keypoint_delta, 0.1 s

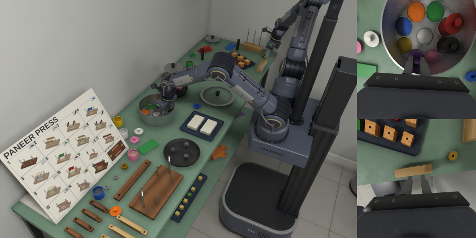R 588 970 1736, -18 98 11, 55 0 84, 22. L -68 1010 1184, -16 98 13, 64 0 77, 17. Base. Camera 1067, 1 66 75, 100 -1 0

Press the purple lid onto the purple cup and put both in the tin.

R500500500 L500501500507499509493499492
